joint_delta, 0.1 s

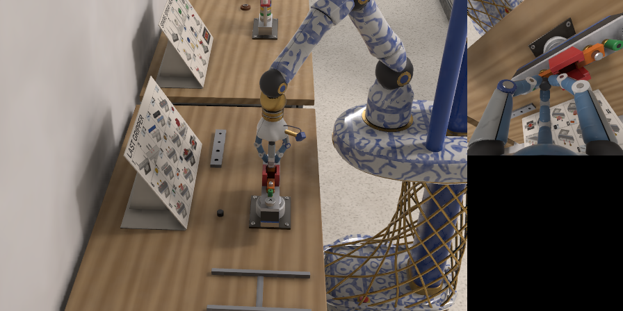R joints -26 27 13 104 -7 50 13, 422 276 1012, 0 1 -100, 87 50 1, 13, tips 0 -14 146, 12 7 146, -13 7 146. Torso joints 594. Base. Camera 408 1770 2142, 7 -80 -60, -100 -7 -2

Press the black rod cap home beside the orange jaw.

R499504499503499493501487t500515492i481489488m519490488 B500500500
